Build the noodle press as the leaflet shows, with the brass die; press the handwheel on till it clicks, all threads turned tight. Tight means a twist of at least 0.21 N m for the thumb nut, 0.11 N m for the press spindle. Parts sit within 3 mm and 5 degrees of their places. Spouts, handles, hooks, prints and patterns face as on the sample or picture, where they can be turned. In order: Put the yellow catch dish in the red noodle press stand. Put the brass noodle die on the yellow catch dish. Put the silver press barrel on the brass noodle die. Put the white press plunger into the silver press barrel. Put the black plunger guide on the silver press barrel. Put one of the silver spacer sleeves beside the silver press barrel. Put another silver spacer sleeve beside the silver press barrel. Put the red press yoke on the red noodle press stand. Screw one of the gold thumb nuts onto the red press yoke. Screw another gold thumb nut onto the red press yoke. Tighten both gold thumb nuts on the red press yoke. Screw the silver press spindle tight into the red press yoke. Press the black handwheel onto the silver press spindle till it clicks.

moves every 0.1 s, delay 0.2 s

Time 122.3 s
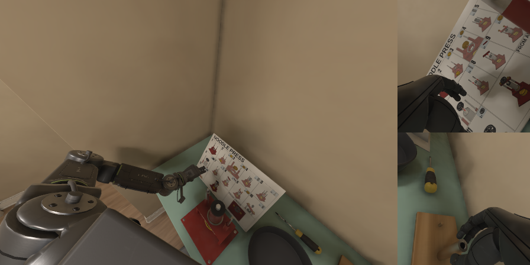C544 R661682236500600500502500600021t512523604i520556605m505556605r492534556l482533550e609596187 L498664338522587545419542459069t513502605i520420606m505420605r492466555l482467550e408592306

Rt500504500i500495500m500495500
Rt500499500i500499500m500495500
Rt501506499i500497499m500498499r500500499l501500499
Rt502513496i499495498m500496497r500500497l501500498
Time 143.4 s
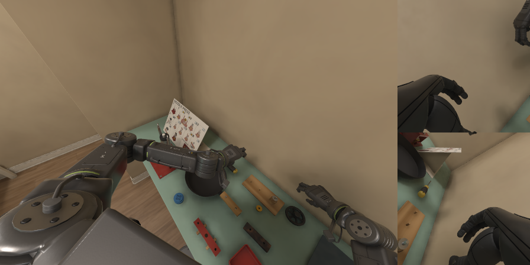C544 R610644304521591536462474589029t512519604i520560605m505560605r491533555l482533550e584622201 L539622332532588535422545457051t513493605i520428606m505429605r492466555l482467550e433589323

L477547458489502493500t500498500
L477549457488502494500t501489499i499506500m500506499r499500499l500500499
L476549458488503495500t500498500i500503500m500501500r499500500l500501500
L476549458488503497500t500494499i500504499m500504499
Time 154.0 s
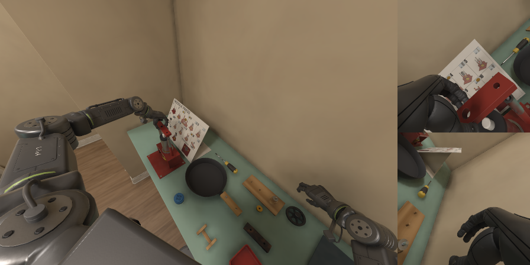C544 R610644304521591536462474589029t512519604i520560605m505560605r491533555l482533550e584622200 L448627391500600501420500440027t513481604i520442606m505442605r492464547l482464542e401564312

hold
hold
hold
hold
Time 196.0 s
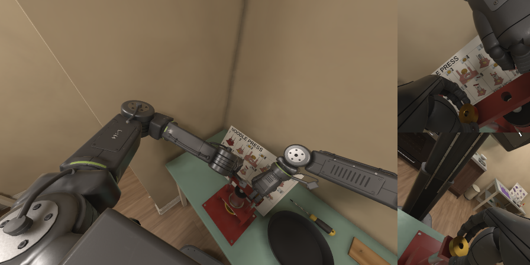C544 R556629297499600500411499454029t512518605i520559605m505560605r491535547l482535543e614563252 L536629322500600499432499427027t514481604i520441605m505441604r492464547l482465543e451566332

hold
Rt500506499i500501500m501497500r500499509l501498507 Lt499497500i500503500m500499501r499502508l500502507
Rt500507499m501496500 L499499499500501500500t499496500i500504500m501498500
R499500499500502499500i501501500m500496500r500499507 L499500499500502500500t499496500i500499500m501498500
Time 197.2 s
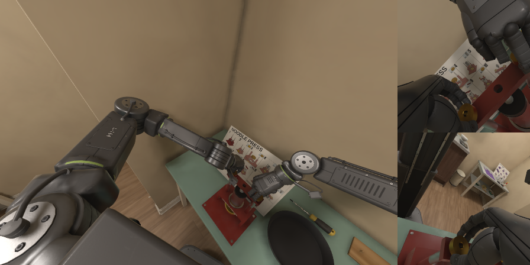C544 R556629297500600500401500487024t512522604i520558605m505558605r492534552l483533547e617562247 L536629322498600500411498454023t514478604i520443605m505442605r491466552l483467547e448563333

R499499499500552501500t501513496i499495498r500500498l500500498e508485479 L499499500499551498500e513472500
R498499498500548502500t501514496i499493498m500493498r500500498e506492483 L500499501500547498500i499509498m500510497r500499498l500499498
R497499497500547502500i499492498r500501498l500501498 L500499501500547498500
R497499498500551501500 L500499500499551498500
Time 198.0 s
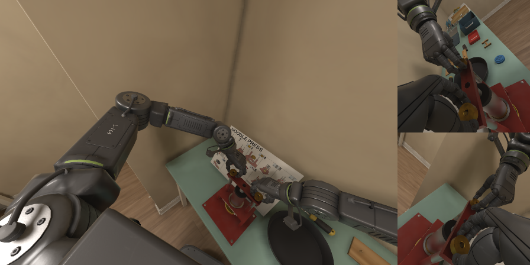C544 R556629297500600498449502586022t510524604i521558605m505559605r492535548l482534543e623561232 L536629322498600501423498564023t516477604i520442605m505442605r492465548l482466543e450559333

R499498501502536500500 L499499497499535500500
R499499501501521500500 L499499498499521500500
R499499500t504516496i498494499m500493498r500501499
hold
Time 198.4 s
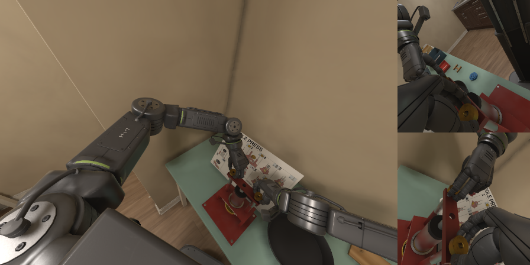C544 R555629297499600500497500600023t512522604i521558605m505557605r491535547l482535542e621570234 L536629322500600500463500593023t515478604i520443605m505443605r492464547l482465543e460563332

L499499498t497484495i499508498
hold
R499499500500500499500t503513497i499496499m500494498 Lt498487496i499506498m500505498
R499499500500496499500t501505499i500498500m500498499 L499499498500496501500t500495499i500502499m500502499
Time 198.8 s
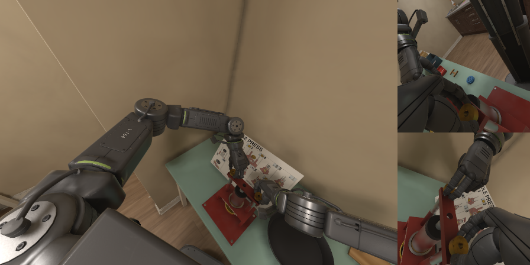C544 R556629297499600500502500600023t512522605i520558605m505557605r491536547l482535542e620572235 L536629322500600499468501595023t515479604i520443605m505443605r492464547l482465543e462564332

R499499500500489499500t500499500i500501500m500501500 L499499499500490501500t501500500i500499500m500499500
R500500500500476499500t500499500i500501500 L499499499501476500500t501501500i500498500e482495502
R499500499500462499500t500499500i500502500m500502500 L499499499501462500500t500501500i500498500m500498500
R500500499500452500500 L498499499500452500500e469484503
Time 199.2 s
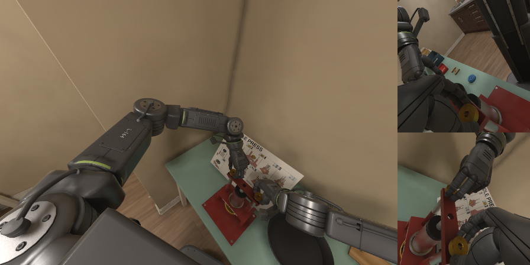C544 R555629297499600500495500600026t512520605i520558605m505558605r491536547l482535542e620571235 L536629322499600499462500593026t515480605i520442605m506442605r492464547l482465543e461564332

R499500499500448500500e505466500 L498499498500448500500i500499500
R500498500501447501500 L498499499500447500500
R501497501501448501500 L499499499500448499500r500500501l500500501
R502497502501452501500i500499500 L499499498500451499500e501461498
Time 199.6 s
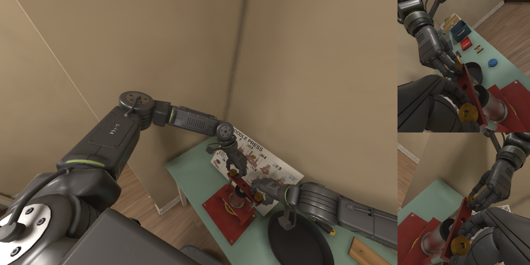C544 R555629297500600499446501584028t512519605i520560605m505561605r491536547l482535542e623564232 L536629322498600501421498562028t515481605i520440605m506440605r492464547l482465543e453559333

R501498502502456501500i500498500 L499498496499455498500r500501501e495485499
R499498501502457501500 L500498495498457498500e487514500
R498498500501454501500 L500498497499454498500
R497498499500450501500i499497499 L500498500501450498500
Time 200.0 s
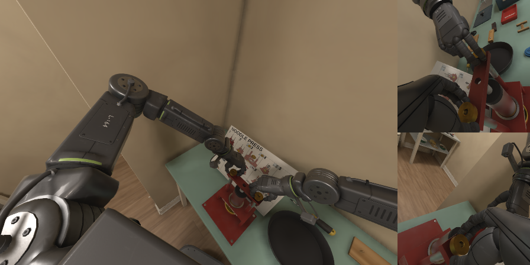C544 R556629297500600500411500545029t512519605i520561605m505561605r491536547l482535542e622555237 L536629322498600500401498512029t515481605i520440605m506440605r492465548l481465544e450547333

R497498498500447501500i499496499 L501497502502446498500
R498498498500447501500m500499500 L501497502502446498500e513529499
R499499499501454501500 L501498501501453499500m500503499e520517500
R499499499500464501500 L500498500501463499500
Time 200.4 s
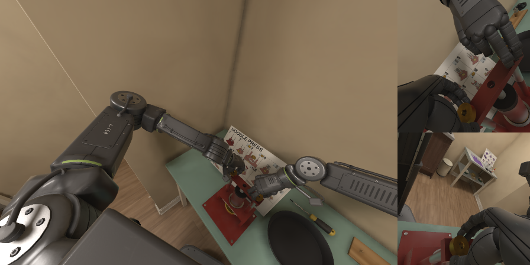C544 R556629297500600500400500491028t512519605i519559605m505560605r491536547l482535542e619560244 L536629321498600499409498459029t515481605i520440605m506439606r492465548l481465544e447559333

R499499499500478500500i500497500 L500499500501477500500
Lm499500500
Lm500499500
Ri500498499
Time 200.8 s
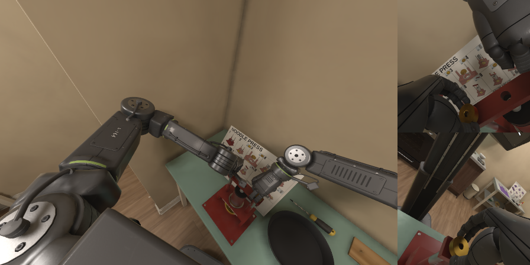C544 R556629297499600500411499455027t512519605i519558605m505560605r491536547l482535542e615562252 L536629322500600499431499428028t515481605i520440605m506441605r492465548l481465544e452563333

Lr500500502l501501502
Lt499500500r500500503
Lr500501503l500501502
Rt501505500i500501501m500497500r500498509l501498508 Lt498497500i500503500m500503500r500501506l500501505
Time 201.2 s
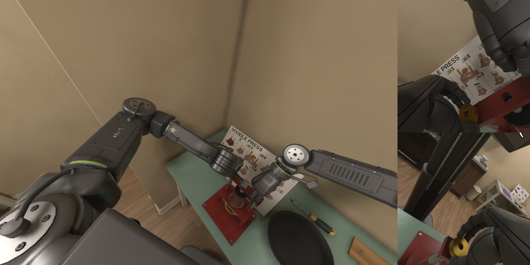C544 R556629297499600500412499453027t512519605i520558605m505560605r491536547l482535542e614562253 L536629322499600500432499426029t515481605i520440605m506440605r492465549l482466545e453564333

Rt501507500i500502501m500495500 Lt499495500i500505500m500504500
R500500499500501500500t501502500m500495500 L499499499500501500500t499498500m500504500
R500500499500503500500t501506499i500498500m500498499r500500502 L499499499500503500500t499498499i499500500m499500500
R499500499500507500500t501512496i500494498m500495497r500500498l500500498 L499500499500507500500t500491498i499503499m500503499r500500499l500500499
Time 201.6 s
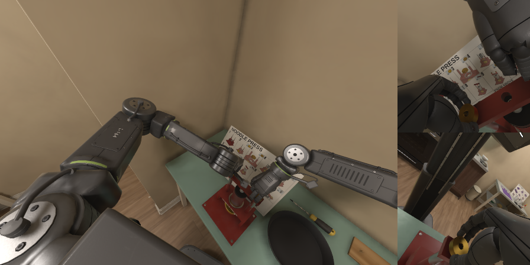C544 R556629297499600500412499453025t512521605i520559606m505558606r492534554l483533549e614562253 L536629322499600500432499426025t513480605i520442605m506442605r492466555l482467550e453564333

R499500499500516500500t501513496m500494497e506498490 L499500499500516500500t501485496i499506498m500506498r500500497l501500498e491491501
R499500499500527500500i499495499 L499500499500527499500t501483495i499508498m500507497
R499500499500540500500t502513497m500493498r500500498l501500498 L499499499500540499500r500500498l501500498
R499499499500549500500r500500498e516491469 L499500499499549500500m499507497r500500498l501500498
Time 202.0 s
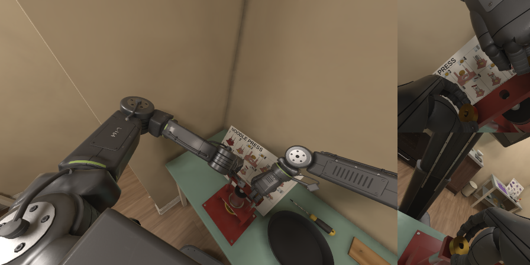C544 R556629297500600500407499463023t512522604i520558605m505558605r492534553l482533548e615562251 L536629322499600500425499434024t514479604i520443605m505442605r492466554l482467549e452563333

R499499499500553500500i499495499r500500498l500500498 L499500499499553500500t500484496i499508498r500500498
R500499499500553501500t502514497i499494499r500500498l500500498 L499499498499553499500m500508498r500500498l500500498e514451499
R500499499500549501500t502516496i499493499m499492498r500500498 L499499500500548498500e516463499
R499499499500544501500t502517495i499492498m499491497r500500498l500500498 L501498502500542498500t501486496r500500498l500500498e507492500
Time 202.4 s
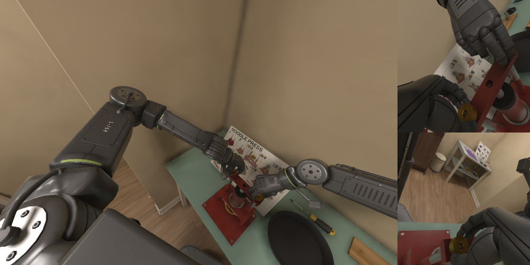C544 R556629297501600500401501515023t512522604i520558605m506558605r492534551l482533546e620559243 L536629322497600499402497482023t513477604i519442605m504442604r492466551l483467547e448555333

R498499498500540501500t501516495i499491498r500501498e505501485 L501498502500539498500e502508501
R498500499500543501500l500501499 L501499501500544498500r500500498l500499498
R498500499500549501500r500501499l500501499e503515489 L500499500499551499500e504547500
R499500500500556500500e500533490 L500499499499556499500
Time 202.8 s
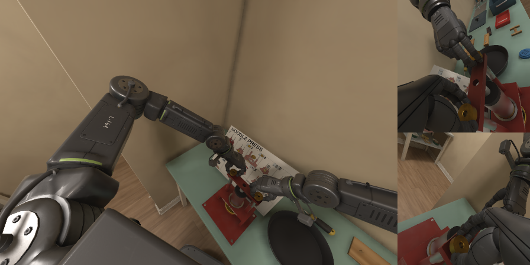C544 R556629297500600499421501561022t511523604i520558605m505558605r492534549l482533544e622555237 L536629322498600500405498530023t514478604i520442605m505442605r492466549l482467545e451548333

R499499501501559500500 L499499498498559499500i499509498r499499499l500499499
R500499501502555500500t505516495m500490497r500501499l500501499 L500498498498554499500
R501499501502546500500e492523515 L500498498498545499500e534510496
R500499500502531500500 L499499498499531499500t497485496r500499499
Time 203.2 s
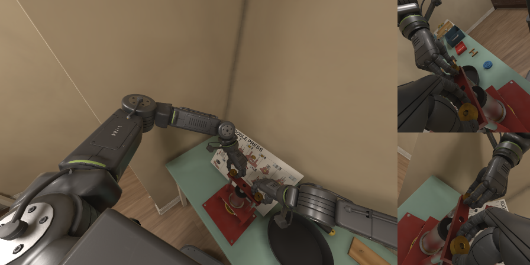C544 R556629297500600498468502595022t510523604i521557605m505558605r492535548l482534543e623564233 L536629322499600501439499579023t515478604i520442605m505443605r492466548l482466543e454561333

R500499500501517500500
Rt502518495i498493498m500493498
hold
L500499498500501501500
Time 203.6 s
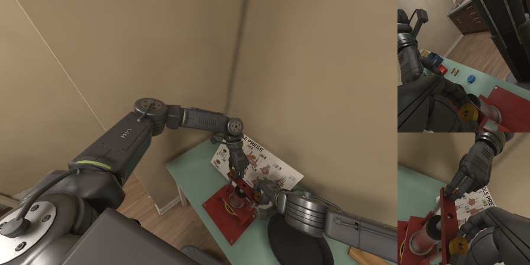C544 R556629297499600500501500600022t512522605i520557605m505557605r492536547l482535542e621570236 L536629322500600499467501595023t514479604i520443605m505443605r492465547l482465543e462564332

hold
hold
R500500500500495500500t502512497i499496499m500495498 L500499498500495500500t498489498i499505499m500504499r500499500
R500500500500488500500t500503500i500499500m500499500 L500499498500488500500t500497500i500501500m500501500r500499500
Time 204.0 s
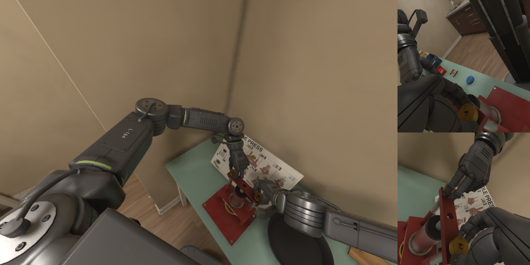C544 R556629297499600500502500600022t512522605i520557605m505557605r492536547l482535542e621570237 L537629322500600499469500595023t514479605i520443605m505443605r492465547l482465543e463564332

R500500500500474499500t500499500i500501500m500501500 L499499499500474500500t500501500i500499500m500499500r500501500e482494503
R500500499500461499500t500499500i500502500m500502500e508477488 L499499499500461501500i500498500m500498500r500501500
R499500499500452500500t499499500i500502500m500503500 L499499499500452501500t500501500i500498500m500498500
R499499499500448501500t499499500i500502500 L499499499500448500500
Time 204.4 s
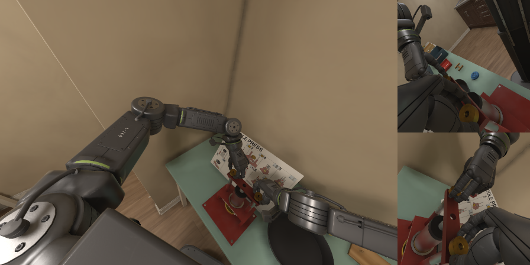C544 R556629298500600500485500599026t513519605i520558605m505558605r492536547l482535542e621568235 L537629322500600500453500588026t514481605i520442606m505442605r492465547l482465543e460563333

R499498499501447501500 L498499498500447499500
R500497500502449501500 L499499498500448499500
R501497502502454501500i500499500 L499498498500453499500r500500501l500500501
R501497503502460501500 L499498497499460499500e510463497
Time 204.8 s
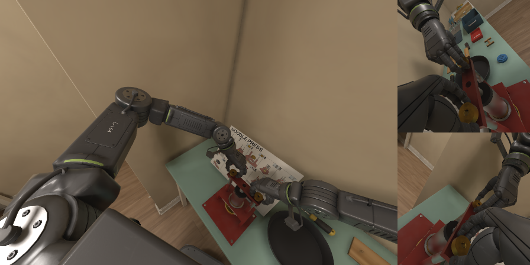C544 R555630297500600498433501574029t512519605i520560605m505561606r492536547l482535542e623559234 L536630322498600501412498548029t514482605i520440606m505441605r492465547l482465543e451556333

R500498501501464501500t500499500m500499500r500500501l500500501 L499498496498465499500r500500501
R499498500501462501500 L499499496499463499500r500500501l500500501
R497499499500456501500 L500498498500456499500
R497499499500450501500e487515528 L500498501501449498500l500501501
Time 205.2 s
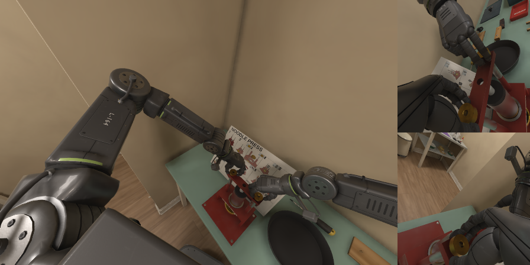C544 R556629298500600500407500537030t512518605i520561606m505560605r492536548l482535543e621554239 L536629322498600499400498505029t514482605i520440606m505440605r492465548l482465544e452544333

R497499498500447501500 L500497502502445498500
R498498499501451501500 L500498502502449498500t500500499m500502499e513527500
R499499499501459501500 L500498501502458499500m500502499e520515500
R499499499500471500500r500500501l500500501 L500499500501471499500m500502499
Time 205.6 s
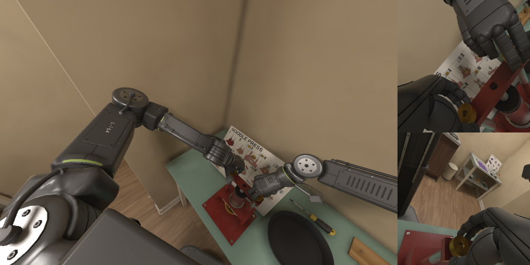C544 R556629297500600500401500484029t512518605i520560605m505560606r492536548l481535543e618558246 L536629322498600499412498452029t514482605i520440606m505439606r492465549l481466545e449556333

R499499499500484500500t501501500r500500503l501498503 L500499499501483500500
Lm500500501
Lm500499501r500501502l501500501
Rr500499501l500500501 Lt499500500r500501504l501501502
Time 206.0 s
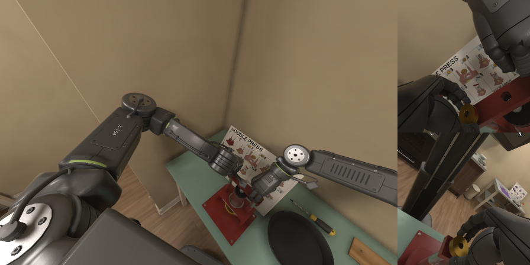C544 R556629297499600500411499454029t512518605i520560605m505560606r492536550l482534545e614560253 L536629322500600500432499427028t514482604i520440606m505441605r492465549l481466545e453560333

Ll501502503
Lr500500503
Rr500499501 Lr500500503l500500501
Lr500500502l500500501
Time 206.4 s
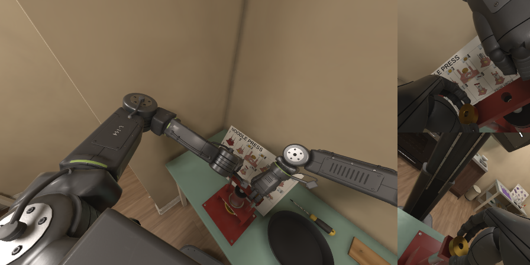C544 R556629298499600500411499454029t512518605i520560605m505560606r492535552l482533547e614560254 L536629322499600500433499426029t513482604i520440606m505440605r492466552l482468547e454560333

L500499498r500500502
Ll500500501
hold
Ll500499501
hold
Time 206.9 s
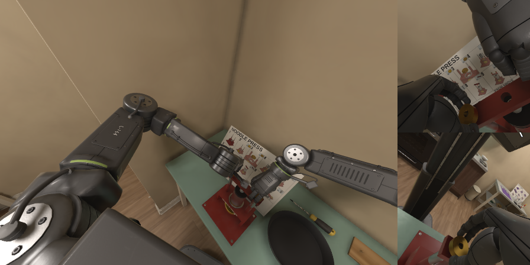C544 R556629297499600500411499454029t512518605i520560605m505560606r492534552l482533547e614560254 L537629322499600500433499426029t513482604i520440606m505440605r492466555l482468549e455560333

hold
Rt500505500i500496500m501496500r500500503l500499503 L499500499500501500500t500498501i500504500m500504500
R499500499500501500500t500507500i500494500m501495500 Lt500496501i500506500m500505500
R499500499500503500500t500507500i500499500m500494500 L499500500500503500500t500495500i500506500m500501500
R500500498500506500500t501506498i500497499m500498499 L499500499500506500500t500498499i499502499m500502499
R500500498500514500500t501512496i499494498m500495497r500500498l501501499 L499500499500515500500t500492498i499504499m500505498r500500499e490493501
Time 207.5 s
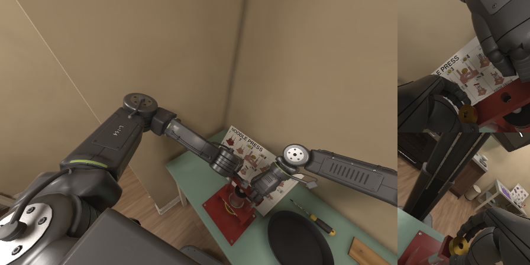C544 R556629297499600500411499454025t512520605i520558606m505558606r492534555l482532549e614560253 L537629322499600500432499427026t513481605i521443606m505442606r492466556l482467550e455560333

R500500499500525500500t502518494i499491497m500492496l501500498e509496485 L499500499500525500500t500486497i499507498m500508498r500500497l500500498
R499500499500538500500r500500497l501500498 L499500499500538500500t500487497i499507498m500507498l501500498
R499499499500548500500t503517495l500500498e509495481 L498500499499548500500e487472500
R499499499500552500500i498492498r500500498l500500498 L498500498499553499500t500486496i499507498m500507497r500500498l501499498
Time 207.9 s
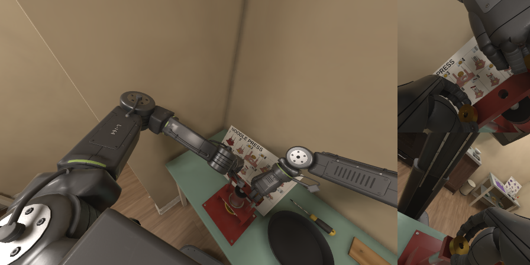C544 R556629297499600500406499466023t512522604i520557605m506557605r492534554l482533549e616560251 L537629322499600500422499437023t513479605i520444606m505443605r492466554l482467549e452558333

R500499499500552500500r500500498l500500498e511483475 L498500497498553499500t500485496i499508498m500508497r500500498l500500498e519446496
R499499499500546501500 L499499498499546498500t501484496i499509498m500510497r500500498l500500498e533442493
R499499499501538501500r500500498l500501498 L500498502500536498500t503485496r500500498l500500498
R499499498501531501500 L501498503501528498500t506485496r500500498
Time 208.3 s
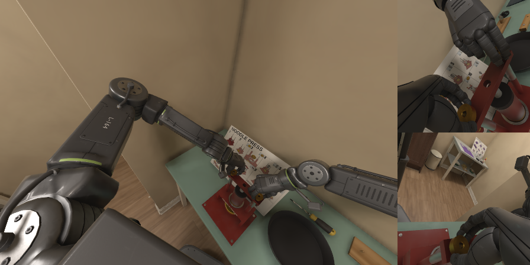C544 R556629298501600500402501520023t512522604i520558605m506557605r492534551l482533546e620555242 L536629321498600499401497488022t511478604i520444605m505441605r492466552l483467547e451547333

R498499498500527501500i499490498r499500498l500501498e504502490 L501498502501525498500i498507498r500500498l500499498
R498499499499526501500 L500499500500526499500
R498500499499533500500 L499499500500534499500t500483495m500508497r499499499
R499500498500544500500t504517495i498492498r500501499l500501499e503516490 L499499499499544499500e501545502
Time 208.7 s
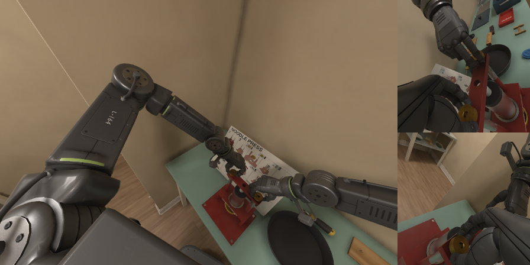C544 R556629298500600500417500556023t512523604i520558605m506558605r492534549l482534544e621552239 L536629322499600500403499525022t514479605i521445605m505444605r492466549l482466544e454543333

R499499499500553500500e501540488 L499499499499553499500
R499499500501558500500 L499499499499558499500t496484495i498509497r500499499l500499499
R500499500502553501500 L500499498499553499500
R500498500502544500500 L500499498499543499500e535510497
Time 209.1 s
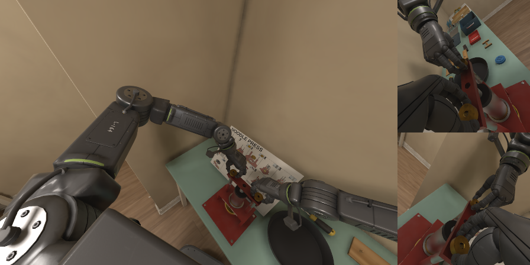C544 R556630297500600499448501585023t511522604i520557605m505558605r492534548l482535543e623559234 L537630322499600500423499563022t516478604i520444606m504444605r491466548l482466544e453557333

R500498500501530500500t505516495r500501499 L500499499499529499500
L500498499
R499499500
Re499498504
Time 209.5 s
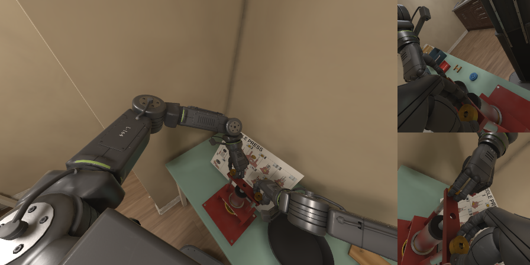C544 R556629297499600500497500600023t513522604i520558605m505557605r492535547l482535543e621569235 L536629322500600499463501593022t515479604i520445605m504444605r492465547l482465543e462561332

Lt496483496i499508498m501507498r500499499
Rt502518495r500501500
hold
R499499499500498499500t501511498i499495499m500496499 L500499499501498501500t498490497i499505498m500505498
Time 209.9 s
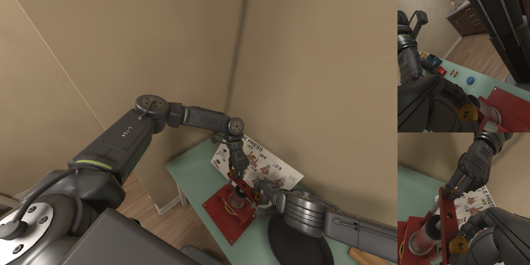C544 R556629297499600500503500600023t514521604i520557605m505557605r492535547l482535543e620570237 L536629322500600499469501595022t515479604i520445605m505444605r492465547l482465543e463561332

R499499499500493499500t501502500i500499500m500499500r500499500 L500499499501493501500t500498500i500501500m500501500
R500499499500484499500t501499500i500501500m500501500 L500499499501484500500t501501500i500499500m499500500
R500499499500470500500t500499500i500502500m500501500 L500499499501470500500t501501500i500498500m500499500e480493503
R499500499500458500500t500499500i500502500m500502500e507476489 L499500499501458500500t500501500i499498500m500498500
